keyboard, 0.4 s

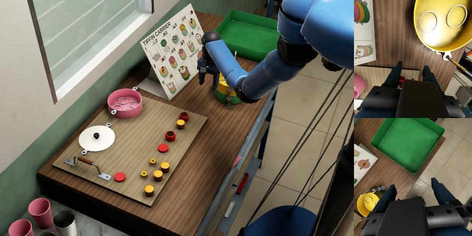R 512 973 1710, -13 91 40, 95 0 31, 94. L 140 1143 1449, 1 100 0, 85 0 -53, 56. Base. Camera 2122, 0 68 73, 100 0 0

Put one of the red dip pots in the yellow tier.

L> a66 f23 s64 e9
